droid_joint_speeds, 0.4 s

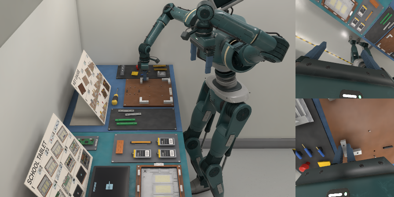R joints 68 86 -108 109 73 -53 -131, 299 -439 29, 0 0 -100, 34 94 0, 13. L joints 159 61 -126 93 -58 115 -151, 360 379 521, 0 0 -100, 0 -100 0, 110. Torso joints 472. Base. Camera 960 1428 1109, -29 -80 -53, -94 34 0

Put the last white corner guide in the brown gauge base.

[-0.03, -0.04, -0.02, -0.04, -0.01, 0.05, 0.01, 1.00, 0.00, 0.00, 0.00, 0.00, 0.00, 0.00, 0.00, 0.00, 0.000, 0.000, 0.000, 0.000]
